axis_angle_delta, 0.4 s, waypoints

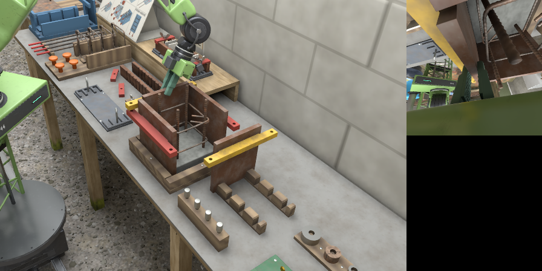R 721 131 209, -29 -38 -88, 80 -59 -1, 14. Base. Camera 1168 -974 950, -21 77 -61, 95 30 5

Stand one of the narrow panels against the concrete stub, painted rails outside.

position: 0.0 0.0 -1.0; rotation: 0.73 0.69 0.03 0.6; gripper: 0.0
base: 0.0 0.0 0.0
